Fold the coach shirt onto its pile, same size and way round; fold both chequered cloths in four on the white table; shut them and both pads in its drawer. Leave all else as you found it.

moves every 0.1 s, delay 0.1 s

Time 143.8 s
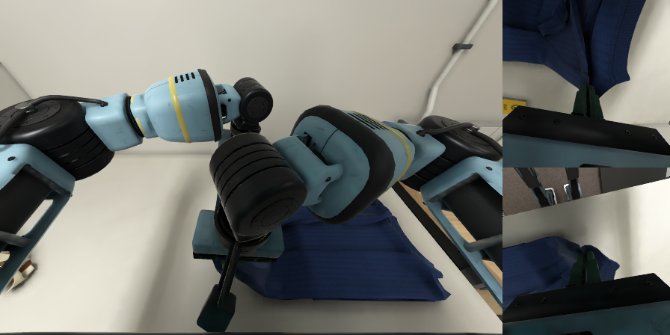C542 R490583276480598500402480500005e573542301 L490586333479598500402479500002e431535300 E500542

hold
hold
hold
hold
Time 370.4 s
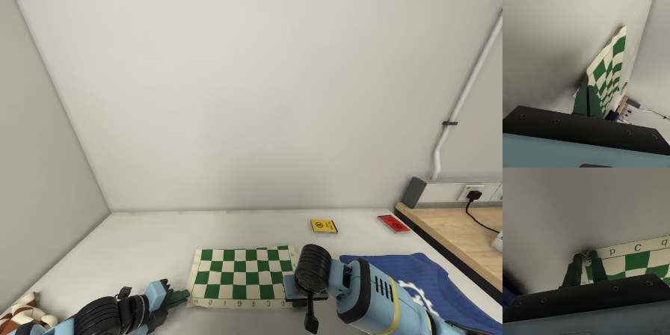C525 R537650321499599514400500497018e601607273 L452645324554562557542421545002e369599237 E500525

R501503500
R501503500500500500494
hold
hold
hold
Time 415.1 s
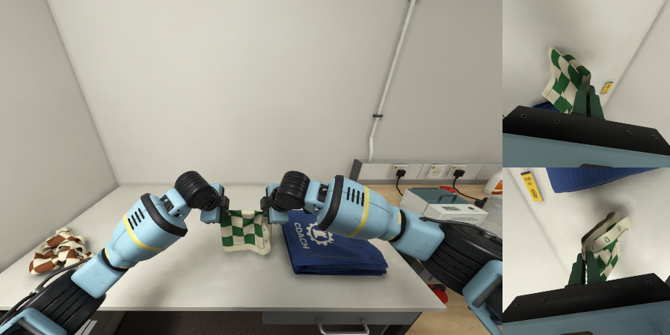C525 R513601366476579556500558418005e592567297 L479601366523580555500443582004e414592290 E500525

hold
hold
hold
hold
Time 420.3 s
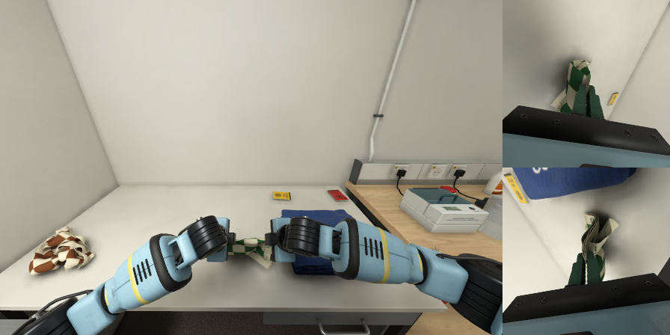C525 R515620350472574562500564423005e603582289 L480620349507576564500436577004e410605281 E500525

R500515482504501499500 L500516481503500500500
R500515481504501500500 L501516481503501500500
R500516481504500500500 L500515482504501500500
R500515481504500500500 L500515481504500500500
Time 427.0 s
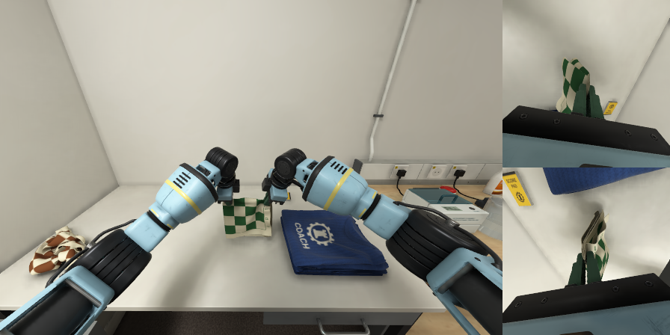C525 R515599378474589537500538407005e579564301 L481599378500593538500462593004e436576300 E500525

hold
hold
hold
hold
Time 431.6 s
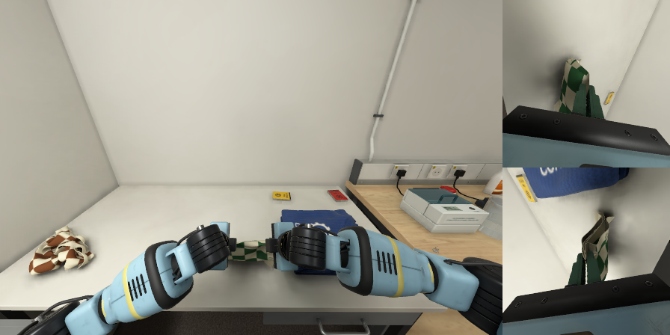C525 R516615345474570566501569427005e604581288 L480615345502573569500431573004e412605281 E500525

R500515484505500500500 L501515484505501499500
R500515484505500500500 L500515484505501499500
R500515484506500500500 L500515484505501499500
R501515484506500501500 L500515484505501500500
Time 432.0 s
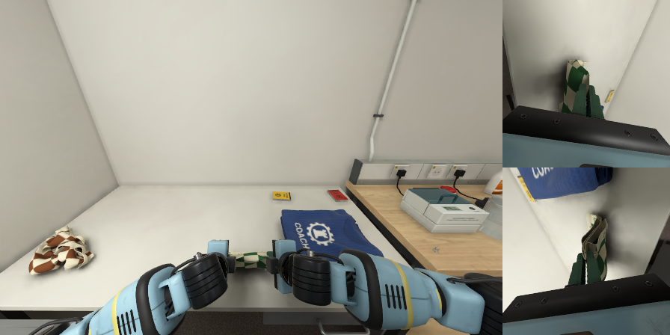C525 R515621338474566571501574432005e605587285 L481622338503568574499426568004e409610275 E500525

R501515484505500501500 L500515484505501500500
R500515485504500500500 L500515485505501499500
R499515486505500500490 L500516485505501499500
R500516486505500500500 L500516485505501499500
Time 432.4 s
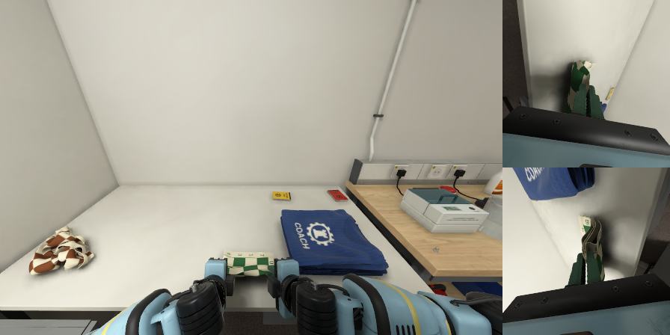C525 R516629331474559576501579439005e606595279 L481629330505561579500421561004e404615267 E500525

R501516486504501500500 L500516485504501500500
R500516486504501500500 L500517485504501500500
R500517486504501500500 L500517486504501499500
R500517486504500500500e499511492 L500517486504501499500
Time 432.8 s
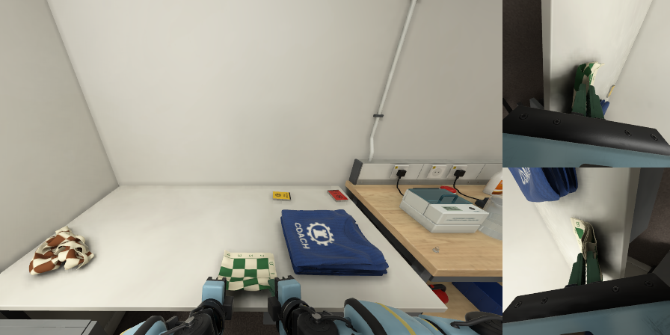C525 R516635325474555579500582443005e606600276 L481635325506557582500418557004e402618262 E500525

R500516486505500499500 L500516486504501500500
R500514488504500499500 L500514487504500500500
R500512489503501500500 L500512489504500500500
R500509492 L500509492
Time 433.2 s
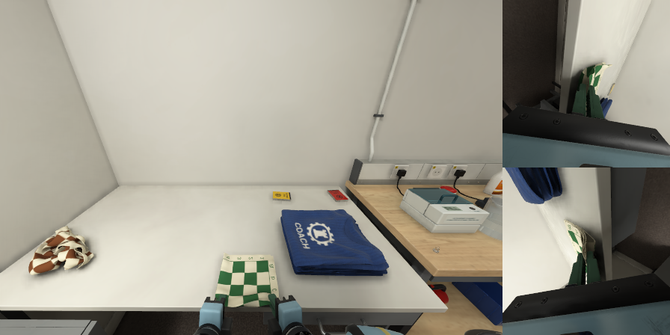C525 R516642319475550583501586448005e605605271 L481642318507552585500414552004e401621255 E500525

R500507494502500500500 L500507494501501500500
hold
hold
R501500500
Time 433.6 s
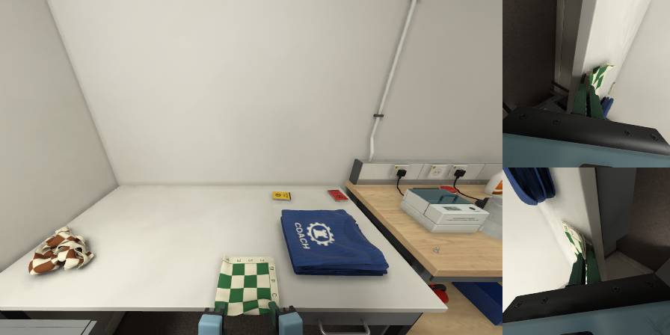C525 R516645316475548584501587450005e605607270 L481645316508550586500414550004e400621254 E500525

hold
L500500500
hold
R500500500500500500510 L500500500501500500510
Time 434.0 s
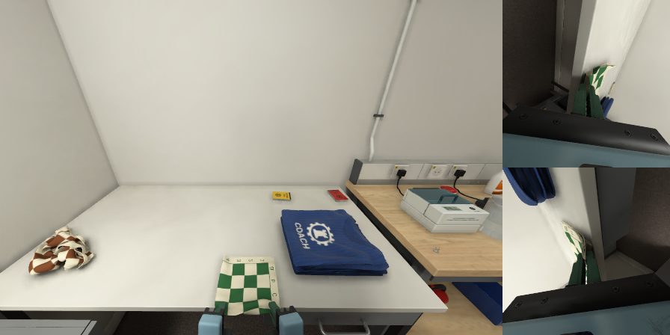C525 R516645316475548584501587450005e606607270 L481645316508550586500414550004e400621254 E500525

R500501500500500500503 L500500500501500500504
R500501500500500500507 L500501500500500500505
Le499498502
L500501499
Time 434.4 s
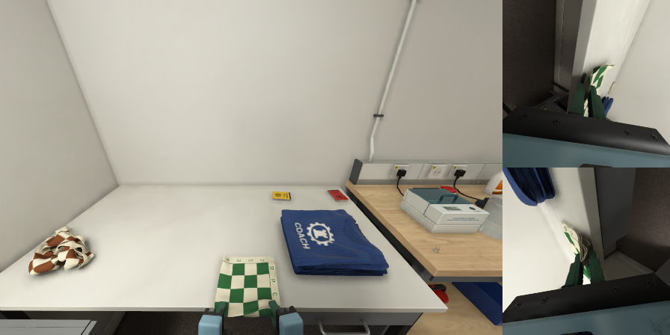C525 R516645316475549584501587450017e606607270 L481645316508550586500413550017e400621254 E500525

hold
R500501499500500500516 L500501499500500500516
hold
R500501496500500500504 L500501496500500500504
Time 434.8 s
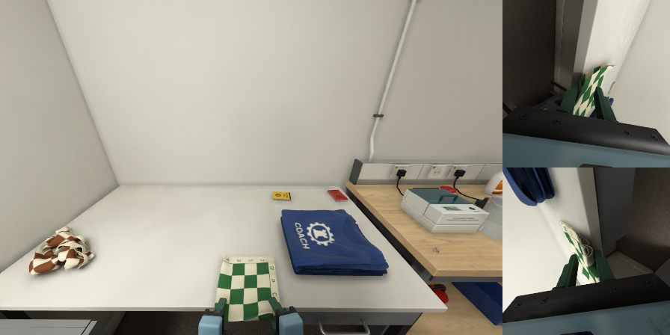C525 R516645316475549584501587450033e605607270 L481645316508550586500413550033e400621254 E500525

R501501491 L499501491
R501500487 L499501487
R501500485 L499500485
R501501484 L499500484
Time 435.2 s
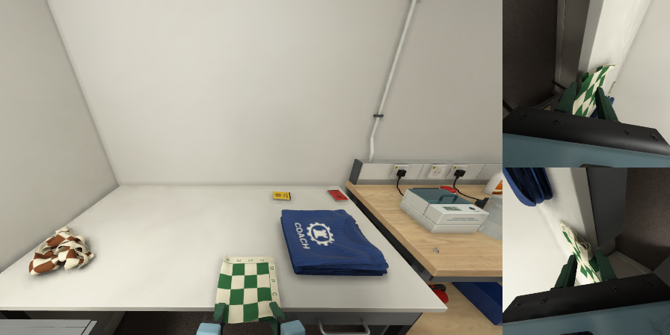C525 R516645311475549584501587450035e606609268 L480645311508550586500413550035e399622251 E500525

R502501484 L499501484
R501500486 L499501486
R501500488e500502498 L499501487
R501501490 L499500490
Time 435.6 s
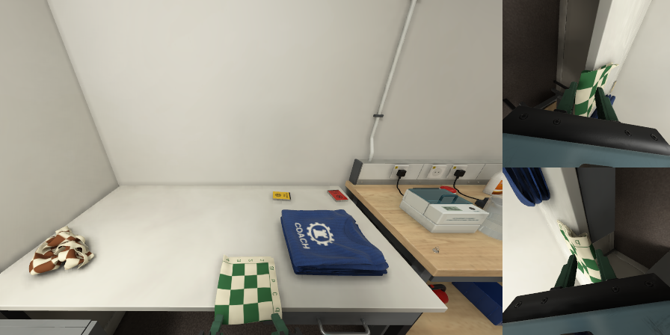C525 R517646306475549584501587450035e607610266 L480646305508550586500413550035e398623248 E500525

R500500493 L500500493
R500501495 L500500496e499499501
R500500498
hold
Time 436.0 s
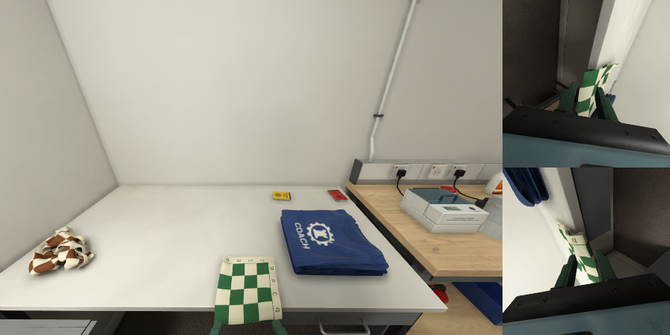C525 R517646303475549584501587450035e607611265 L480646303508550586500413550035e398623247 E500525

L500501500
hold
R501497501499501500500 L500497501499499499500
R502493503497501500500 L499492503496499498500
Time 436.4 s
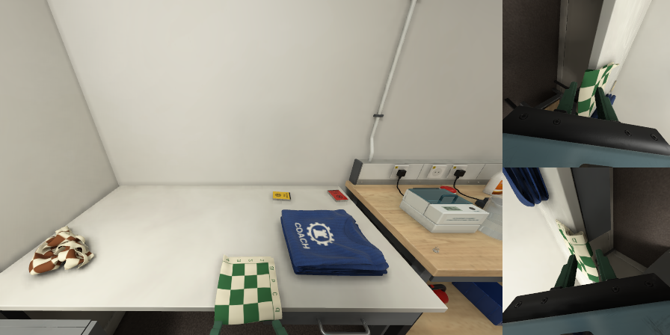C525 R517645303476549584501586450035e607611265 L480646303508550586500414550035e398623247 E500525

R504487505494500500503 L498486505493499497503
R506481507492500500500 L497481507490498496500
R508476509491500500500 L495476510488497495500
R508474511490500500500e510476514 L491475511487495494500
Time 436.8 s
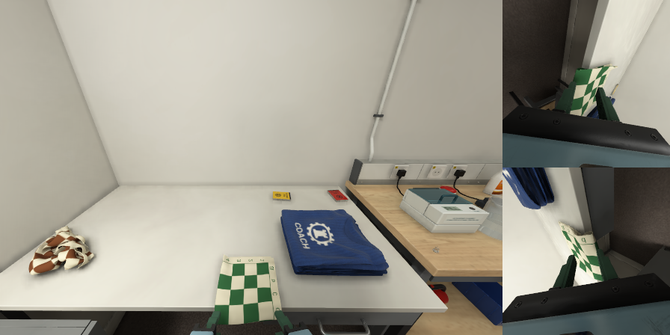C525 R519638306476557578500581441038e609605268 L478638306509561579493422562038e398621252 E500525

R508474513492499501500e511475513 L486477513487492493500
R508478514495498501500e512478508 L480483513489489492500
R508484514497498501500e513482504 L475489513490487492503
R508483516498499502500 L473489514491486492500
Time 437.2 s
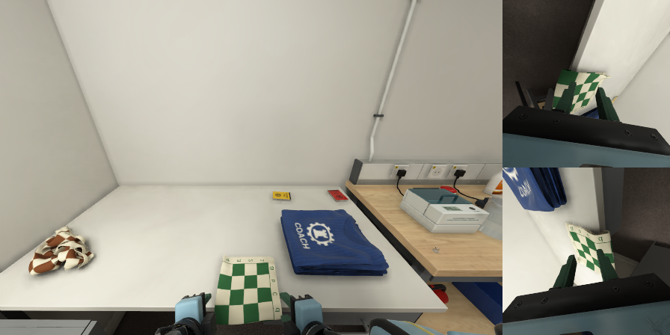C525 R523628312473564572500575434038e614596272 L470630311506573568475435572041e397618256 E500525

R508484516498499502500 L474490514491485493500
R508484516498498502500 L474490514490485493500
R508483516 L475489514490486493500
R508484515498498501500 L475489514491486493500
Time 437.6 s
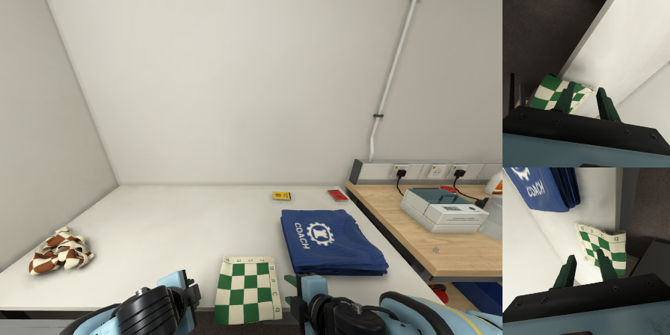C525 R526621319470565570499573432038e619588272 L459626317501582557453450573041e395616257 E500525

R507484515498498502500 L475489514491486492500
R508483516498498502500 L474489513491486492500e490486510
R508484515498498501500 L473490510491485493500e481478510
R508484515499498501500 L470490505492484494500e475474506
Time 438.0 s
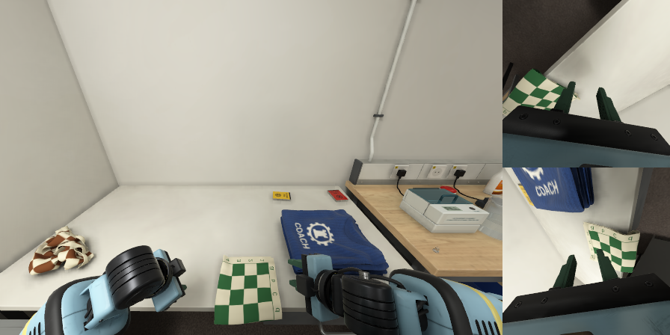C525 R530614325467566567500571430038e623581272 L448621322500589545433466566041e391611261 E500525

R507485513500498502500 L468491497494484494500e469472497
R507486511501498502500 L463493488496484495500e460467487
R507485510502498502500 L460494482497483496500e457463479
R507486510502498502500 L460495480496483496500e464469474
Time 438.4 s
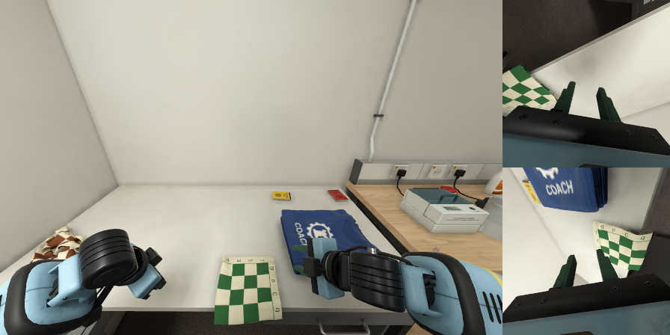C525 R533607330463564567500572431038e626576270 L432618318496592539417476550041e375597256 E500525

R507485511502498502500 L460495479496483496500
R507486511502498502500 L460495480496483496500
R507487511502498502500 L460494480496483496500
R507486511502498502500 L460494480496483496500
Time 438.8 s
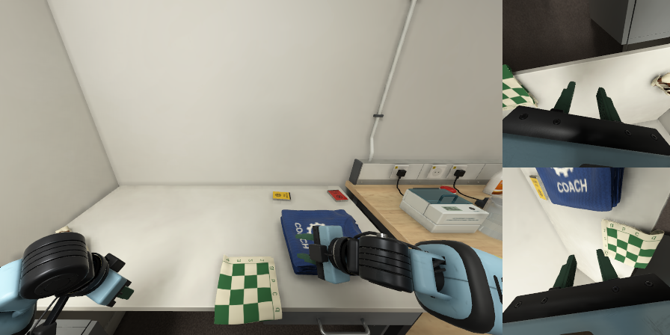C525 R536601335459561568500574433038e629573268 L415616309493595532405484528041e363586243 E500525

R507486510502498502500 L462495481496484496500
R506488509501498501500 L465496483497485497500
R506489509501498501500 L468496485497487497500
R505490508501498502500 L474496487497489497500
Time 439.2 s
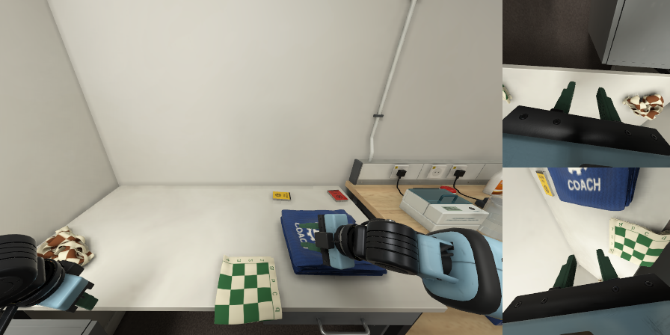C525 R538596339456559568500575434038e631571267 L401614303492596526401489508041e357572231 E500525

R505492506 L478496489498490498500e499422484
R504493505501499501500 L480496490498491498500e505440488
R503494505 L482496491499492498500
R502495504 L487498493499495499500
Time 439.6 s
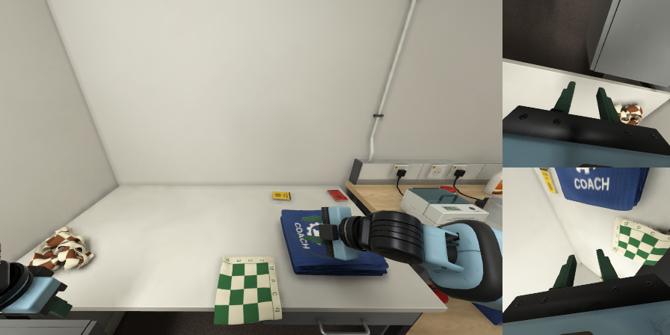C525 R540593342453557567500576435038e632569266 L392612298492597522400493494041e355541224 E500525

L494499497
R500500500
L500500500
hold
B502501500
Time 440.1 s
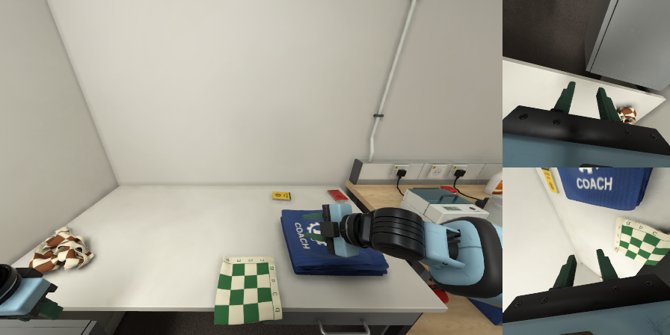C525 R541592342453557568500576435038e632568266 L389612297492597521401493491041e356535222 E500525

B507505500
B515512500
R498501502500500500500 B524519500
R497501503 B532524501
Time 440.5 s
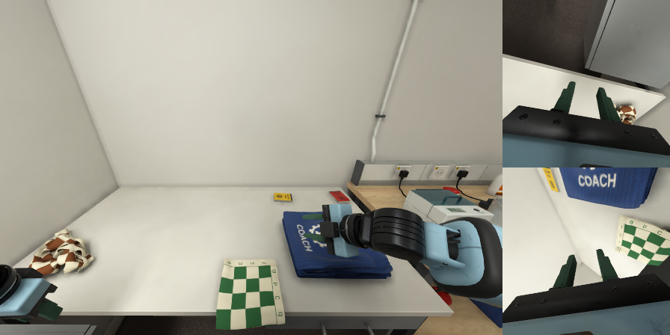C525 R540592342453557568500577436038e631568267 L389612297491597521401493491041e356535222 E500525

B539529501
B543532500
B545534500
B546535501
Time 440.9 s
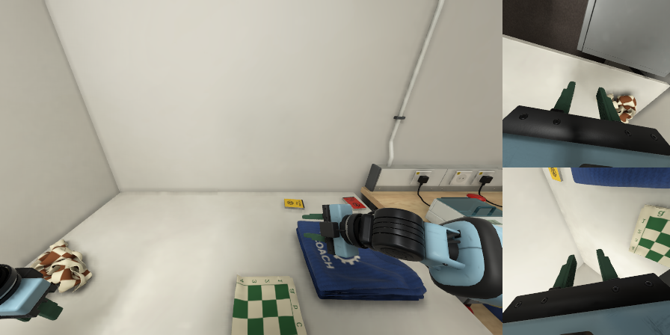C525 R541592342453557568500576436038e633568264 L389612297492597521401493491041e358535219 E500525

B546535501
B544533500
B539530500
L501499499500499500500 B534526501
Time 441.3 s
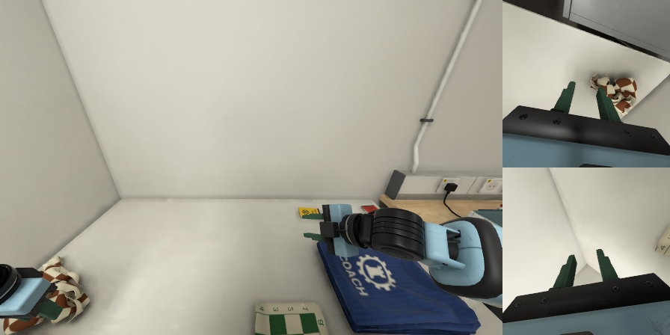C525 R541592342453557568500576435038e634568263 L390612296492597521401493491041e359535219 E500525

B527520501
B520514500
B510508500
hold
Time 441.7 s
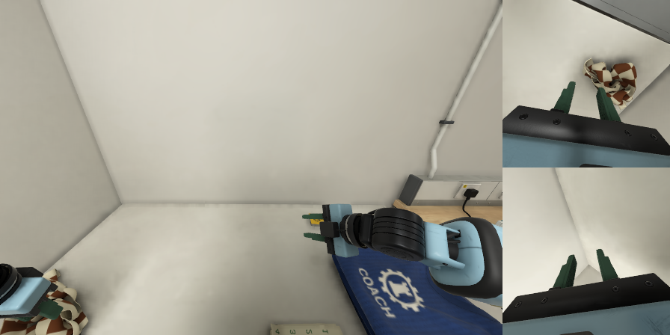C525 R541592342453557568500576435038e633568265 L390612296492598520401494490041e357535220 E500525

hold
hold
hold
hold
